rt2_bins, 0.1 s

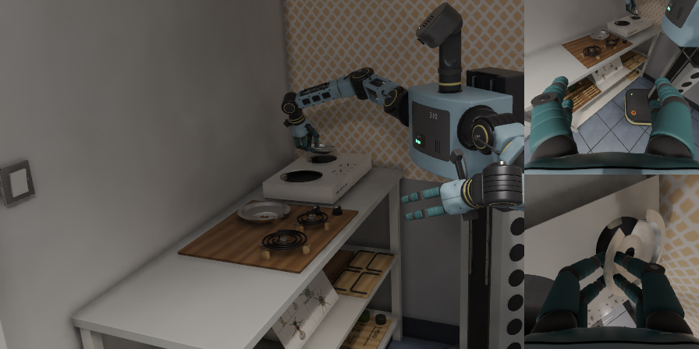R 205 -746 133, -38 -18 -91, -82 -39 42, 1, tips 19 -9 130, 19 8 131, -19 9 131, -19 -8 131. L 360 420 304, 5 -90 -43, -100 -5 -2, 112, tips 19 66 131, 19 -66 131, -19 -66 131, -19 66 131. Base. Camera 1022 1484 775, -25 -92 -30, -95 29 -9

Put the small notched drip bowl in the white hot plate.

0 128 128 125 128 128 126 255 128 128 128 128 128 128 128 128 128 128 128 128 128 128 128 128 128 128 0 128 128 128 128 128 128 128 128 128 128 128 128 128 128 128
